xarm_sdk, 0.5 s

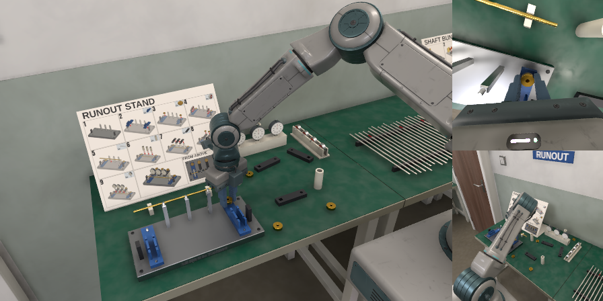R 514 334 48, 2 1 -100, 37 -93 0, 24. Base. Camera -146 560 668, 79 -28 -55, -37 -93 -6
arm.set_servo_cartesian([514.4, 334.0, 48.3, -179.8, -1.4, 21.4])
arm.set_gripper_position(187)
base.move(0.0, 0.0, 0.0)

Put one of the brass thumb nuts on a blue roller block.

arm.set_servo_cartesian([511.1, 335.1, 47.2, -179.7, -1.4, 21.5])
arm.set_gripper_position(7)
